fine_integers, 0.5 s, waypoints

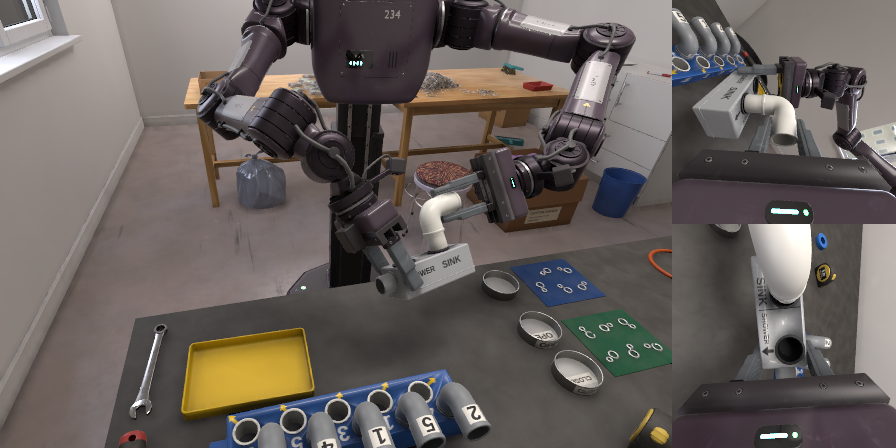R 674 -20 162, 37 52 -77, 75 32 58, 55. L 585 58 237, 19 -95 -23, -51 -30 81, 33. Camera 1102 -152 543, -83 6 -55, 6 100 2
67380,-2001,16249,14567,25056,10405,5477,58470,5781,23691,17998,-3585,5635,3319

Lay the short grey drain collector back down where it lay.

64961,-2050,15012,19058,22084,11920,4483,57044,4466,23669,16569,-1129,8774,33
